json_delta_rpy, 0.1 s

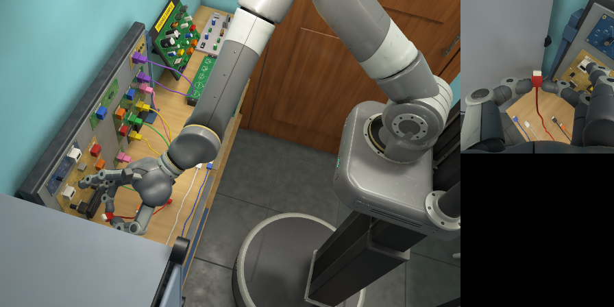R 619 367 1132, 53 60 -60, 75 -66 0, 13, tips 0 -20 157, 30 95 176, 0 16 160, -30 95 176. Base. Camera 342 651 1946, 8 -56 -83, -95 -31 11

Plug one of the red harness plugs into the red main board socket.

{"arm": {"position": {"x": 4.9, "y": -0.7, "z": 18.1}, "rotation": {"roll": 1.8, "pitch": -1.7, "yaw": -2.4}, "grip": 0.00}}
